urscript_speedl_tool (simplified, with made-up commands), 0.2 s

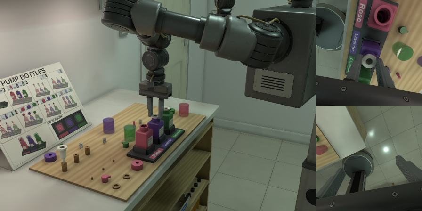R 309 296 1595, 0 100 0, 64 0 77, 110. L -8 465 1126, 0 100 0, -91 0 41, 30. Base. Camera 595, 0 36 93, 100 0 0

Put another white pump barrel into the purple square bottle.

right: speedl(in_tool([0.000, 0.000, 0.000, 0.00, 0.00, 0.00]), a=5)
right: rq_move(0)
left: speedl(in_tool([0.000, 0.000, 0.000, 0.00, 0.00, 0.00]), a=5)
left: rq_move(156)
set_base([0.000, 0.000, 0.00])
